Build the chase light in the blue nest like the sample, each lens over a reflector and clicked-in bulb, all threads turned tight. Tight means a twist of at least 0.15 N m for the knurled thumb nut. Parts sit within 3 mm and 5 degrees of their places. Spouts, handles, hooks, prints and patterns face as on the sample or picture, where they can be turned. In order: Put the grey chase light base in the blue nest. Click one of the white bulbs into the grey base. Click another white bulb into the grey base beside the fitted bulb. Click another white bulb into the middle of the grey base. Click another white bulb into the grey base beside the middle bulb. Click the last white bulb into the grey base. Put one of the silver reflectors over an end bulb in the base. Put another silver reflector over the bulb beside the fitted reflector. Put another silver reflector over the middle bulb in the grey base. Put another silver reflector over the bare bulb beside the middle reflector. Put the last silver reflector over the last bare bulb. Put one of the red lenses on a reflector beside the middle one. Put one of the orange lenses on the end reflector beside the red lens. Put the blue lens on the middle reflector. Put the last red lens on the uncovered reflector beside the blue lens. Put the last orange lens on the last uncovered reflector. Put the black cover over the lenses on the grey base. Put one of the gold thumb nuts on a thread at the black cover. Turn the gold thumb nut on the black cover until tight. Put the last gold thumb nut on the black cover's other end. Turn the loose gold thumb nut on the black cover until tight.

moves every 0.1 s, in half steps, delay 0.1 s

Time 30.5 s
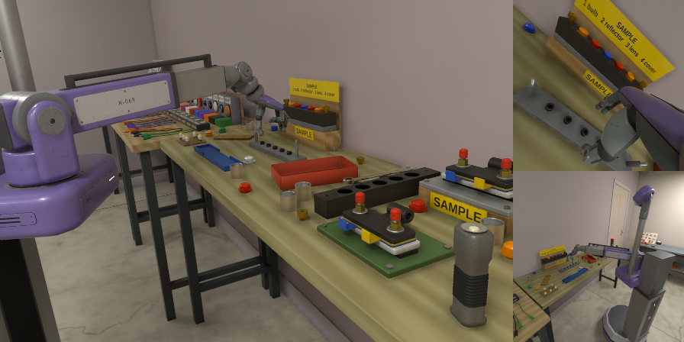C517 R508579614500600500589500545067t515507622i524589623m506589623r491531578l482532571e469529579

hold
R502502496
R502508495
R505510493
R505512493
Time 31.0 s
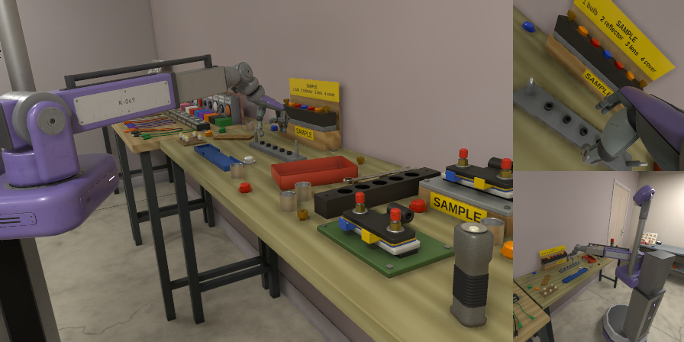C517 R509580614500600500589500545067t515507622i524589623m506589623r491531578l482532571e470531578

R504524495
R502536496
R499542497
R499544497
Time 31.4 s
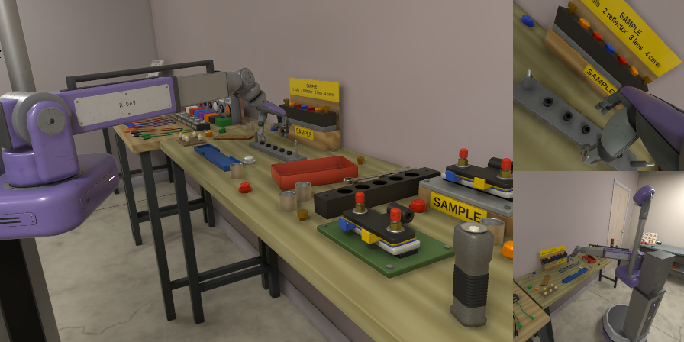C517 R510586613500600500589500545067t515507622i524589623m506589623r491531578l482532571e470536578

R498538499
R498530499t500503500m500498500
R499520497t500506500i500497500m500495500
R499512497t500509500i500493500m500492500
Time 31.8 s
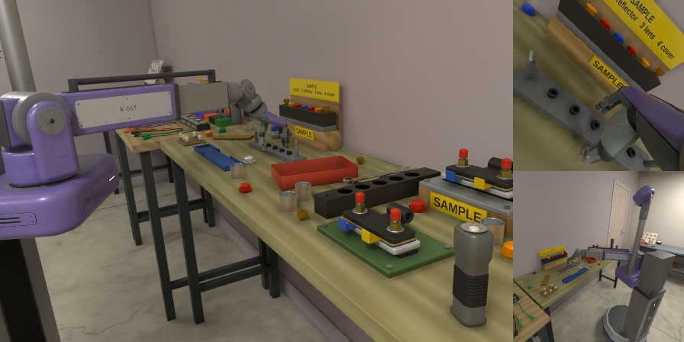C517 R509594613500600500589500545066t515508622i524589623m506588623r491531578l482532571e470542578

R499506497t500510500i500490500m500490500
Ri500489500m500489500
Rt500505500i500489500m500498500
Rt500500499i500498500m500497499l501500500
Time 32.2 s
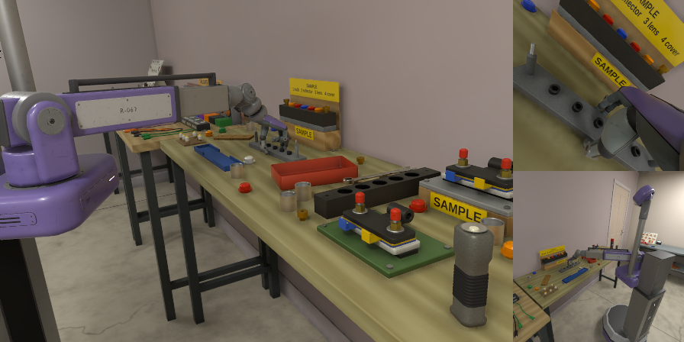C517 R510596613500600501589500545049t515515623i524579623m506579623r491531578l482532571e470543578

Rt501517496i499493499m500491497r500499496l501499497
Rt503531490i499487498m500483495l502499496
R499494497t503534489i498484498m500482495r500499496
R499478497t503535488i498480497m499478494r500499496l502500496
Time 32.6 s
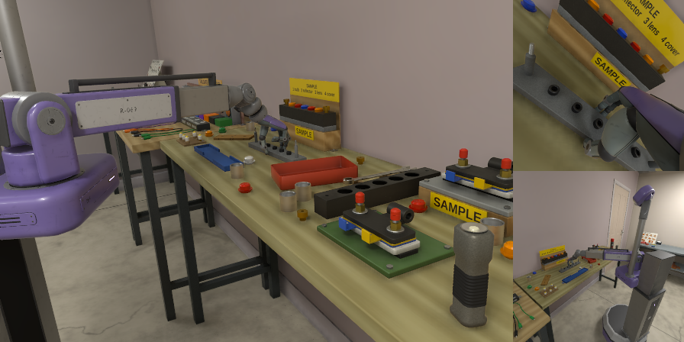C517 R509596613500600500589500545047t515517622i524578623m506578623r491531576l482531567e470543578

R494460499t503536488i498479497r500499496l501499496
R468450499500502500500r500499496
R440450498t503536487r500499496l501499496
R417466496498502499500r500499496l501500496
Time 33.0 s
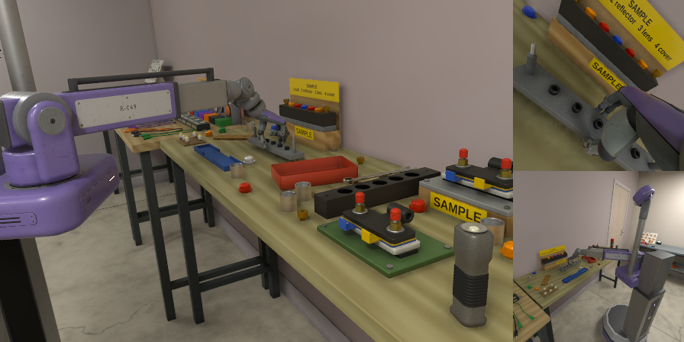C517 R505589613500600500590500544046t515516622i523577623m505577623r492530572l483530563e465536578

R403484497
R399496497500502500500i499481497r500499496l500500497
R396498498500504500500
R399498497r500500496l500501498
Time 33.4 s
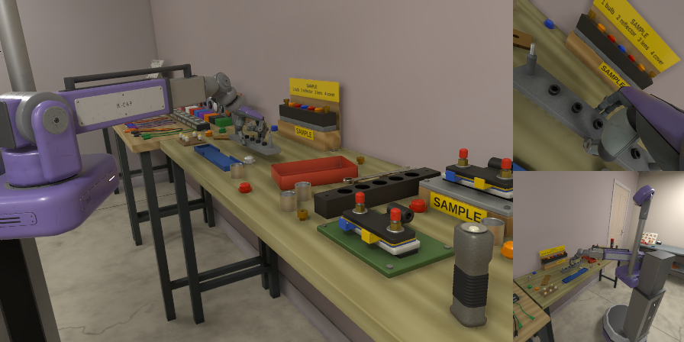C517 R486586613500600500590500543046t515516622i523577623m505577623r492528568l483530559e446535576

R399500497
R406502496501502503500
R418504497r500500497
R440506498
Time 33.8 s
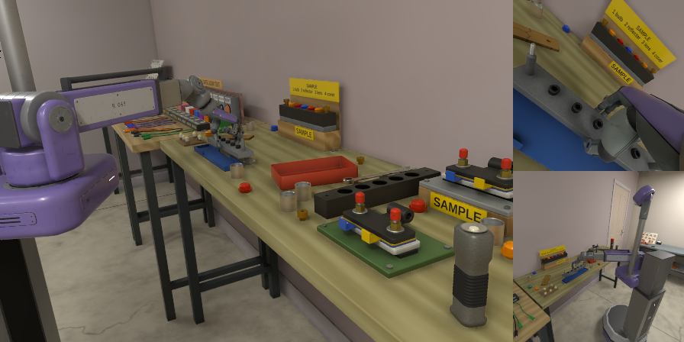C517 R465587613500600500591500541046t515516622i523577623m505577623r492529565l483531557e429536575

R461508498500500500500
R483504499
R494500499
hold
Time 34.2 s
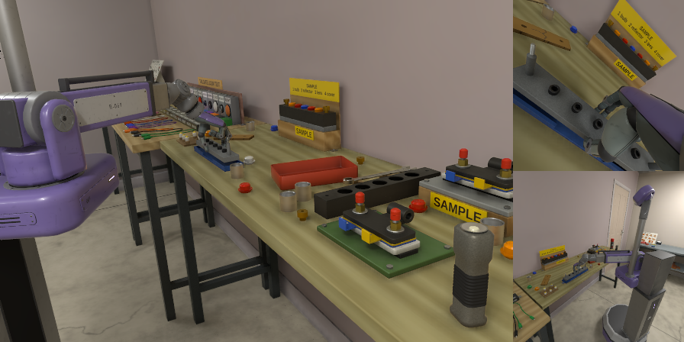C517 R458589613500600500591500541046t515516622i523577623m505577623r492528564l483531556e424538575

hold
hold
hold
hold
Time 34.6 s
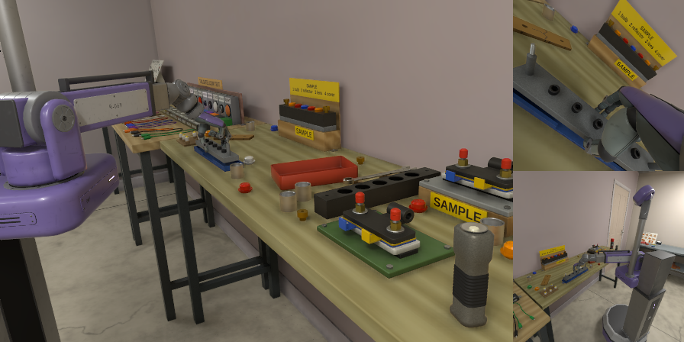C517 R458589613500600500591500541046t515516622i523577623m505577623r492528564l483531556e424538575

R502496496
hold
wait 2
R501498498
R503502499499498502500t502537487
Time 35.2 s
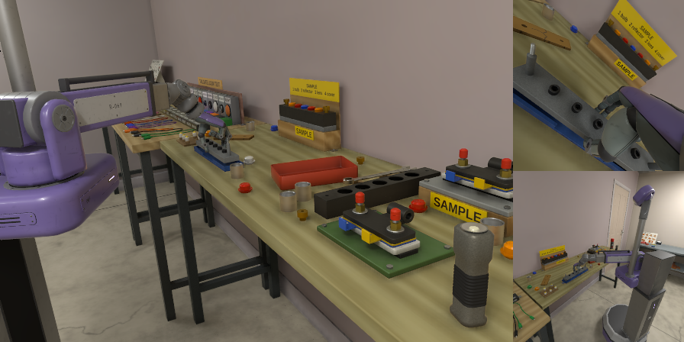C517 R459589613500600500591500541046t515516622i523577623m505577623r492528564l483531556e425538574

R503506499499496502500
R500506500
R498504499
R499504497
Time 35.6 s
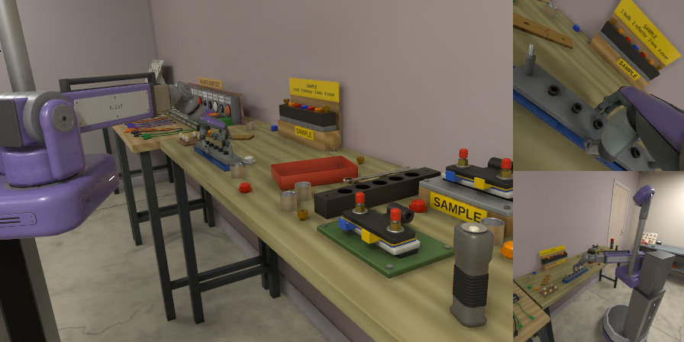C517 R459591613499600500591501542046t515516622i523577623m505577623r492528564l483531556e425539574

R499506497
R501506498
R501508498
R501506498
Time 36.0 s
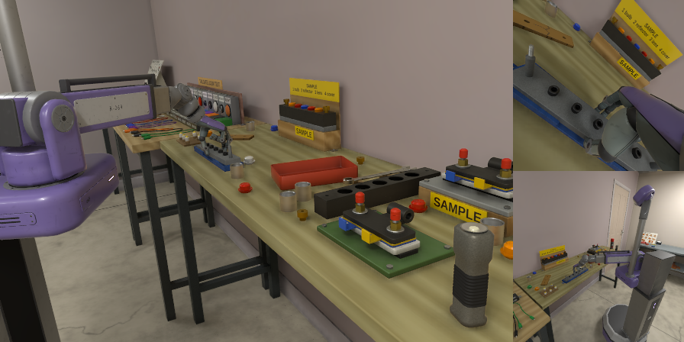C517 R459592613499600500591501542046t515516622i523577623m505577623r492528564l483531556e425540575

R501496498
hold
hold
hold
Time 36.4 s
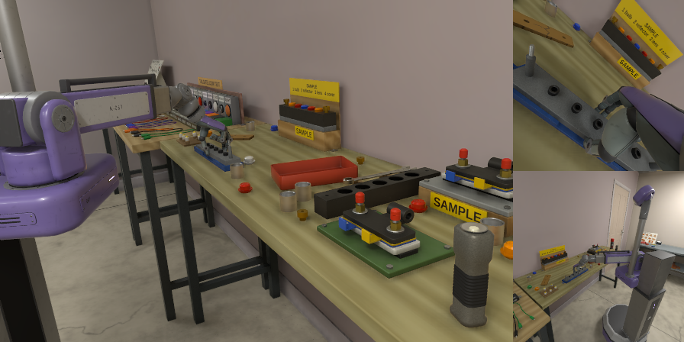C517 R459593613499600499591501542046t515516622i523577623m505577623r492528564l483531556e426540575

hold
hold
hold
R501492498
R501490498
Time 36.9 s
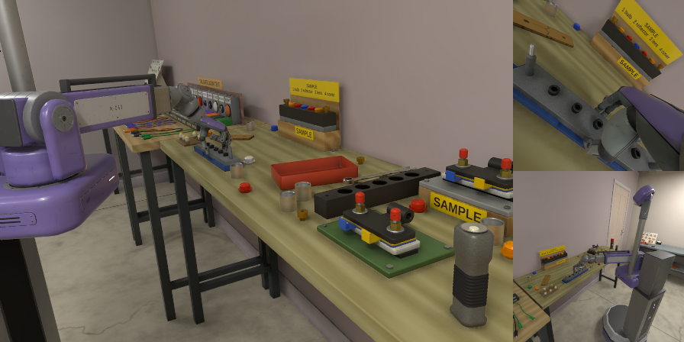C517 R459592613499600500591501542046t515516622i523577623m505577623r492528564l483531556e426540574

R499488497
R499486497
R500484500
R500484500
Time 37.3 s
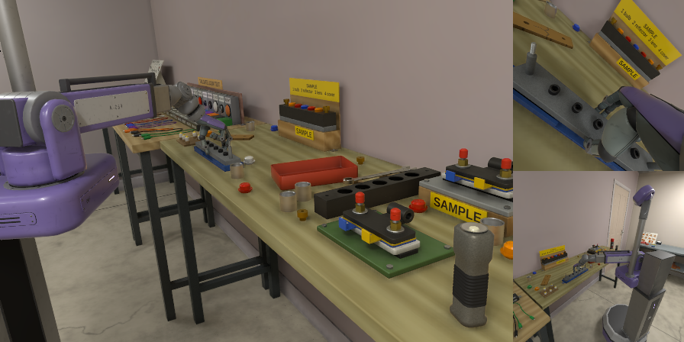C517 R459591613499600500591501542046t515516622i523577623m505577623r492528564l483531556e426538574

hold
hold
hold
hold
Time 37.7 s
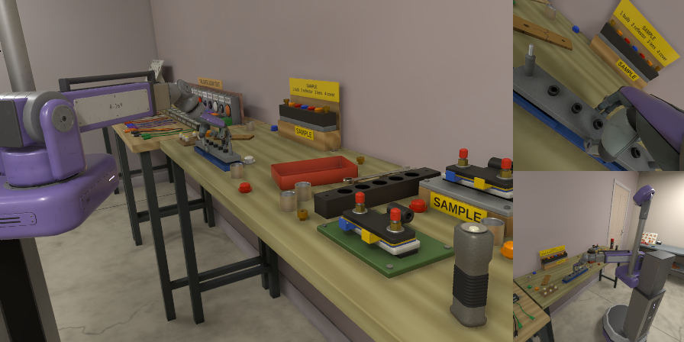C517 R459590613499600500591501542046t515516622i523577623m505577623r492528564l483531556e425538575

hold
R499498497
R499500497504502500500
R497504497
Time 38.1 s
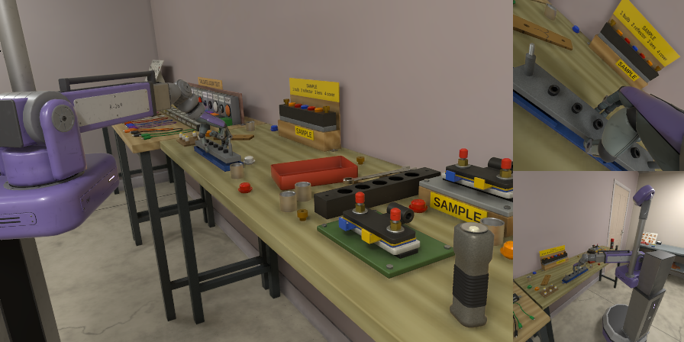C517 R459590613499600500591501542046t515516622i523577623m505577623r492528564l483531556e425538574

R500504496503502499500
R499504497
R501504498
R499504497
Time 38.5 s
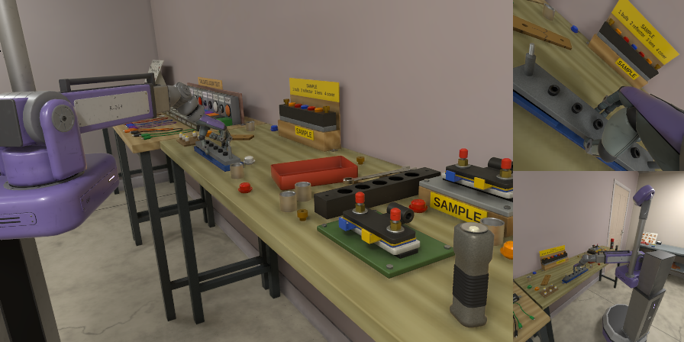C517 R459592613500600502591500541046t515516622i523577623m505577623r492528564l483531556e425540574

R501504498
R499504497
R501504498
R499502497
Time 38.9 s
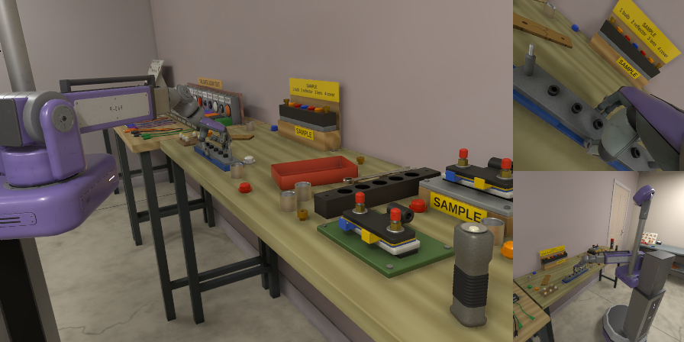C517 R459593613500600502591500541046t515516622i523577623m505577623r492528564l483531556e425541574

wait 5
R501500498t501520496i499490499m501489498r500500499
R501498498t500499500i500499500m500499500r500500501
Ri500501500m500501500r499500500
Rr500500499
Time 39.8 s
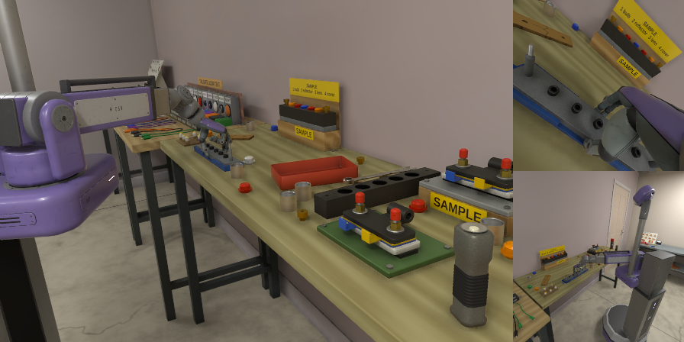C517 R459594613500600502591500541049t515514622i523578623m506578624r492528565l483531556e425541574

Rt500500499i500501500m500501500r500500499
Ri500501500m500501500
Rt500496500i500505500m500505500r500500501
R499492497t500493500i500508500m500508499r500500504l499501504
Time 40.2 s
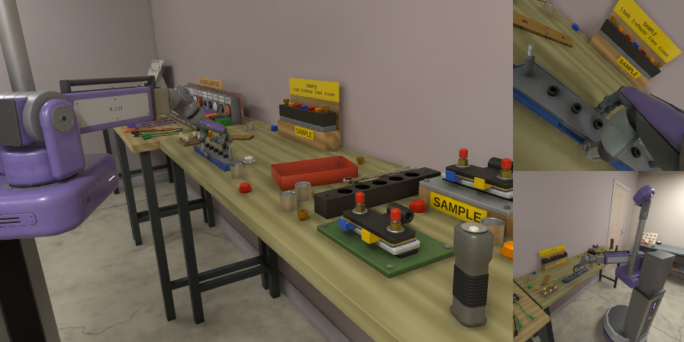C517 R459594613500600502591500541053t515513622i523580623m506580623r492528565l483531557e425542574

R499472497i500506500m500506499r499502509l500500505
R500454500498500499500t500498500i500502500m500502500l500500507
R500452500t500501500r499502508l500500510
R500460500498500499500t500502500r500501505
